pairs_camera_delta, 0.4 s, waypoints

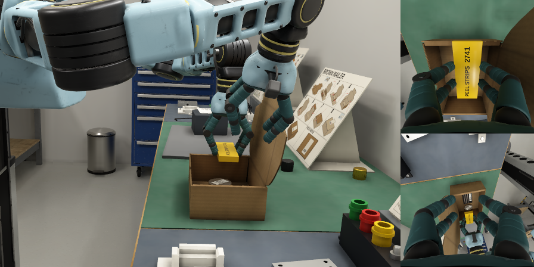R 90 -13 734, -19 81 55, -98 -22 -2, 39, tips 18 -28 131, 19 28 131, -19 28 131, -19 -27 132. L 62 34 1008, -4 97 23, 100 4 3, 39, tips 19 27 131, 19 -28 131, -19 -27 131, -19 28 131. Base. Camera 357, 4 -97 -22

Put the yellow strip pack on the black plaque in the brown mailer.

R: position x=+0 y=+0 z=+0 grip=-1 thumb thumb_x=+0 thumb_y=+0 thumb_z=+0 index index_x=+0 index_y=+0 index_z=+0 middle middle_x=+0 middle_y=+0 middle_z=+0 ring ring_x=+0 ring_y=+0 ring_z=+0 | L: position x=-6 y=+32 z=-82 rotation rx=-0.5 ry=-0.1 rz=+0.0 grip=-15 thumb thumb_x=+0 thumb_y=-12 thumb_z=-3 index index_x=+0 index_y=+20 index_z=-6 middle middle_x=+0 middle_y=+20 middle_z=-6 ring ring_x=+0 ring_y=-19 ring_z=-6 | base forward=+0 left=+0 turn_left=+0.0
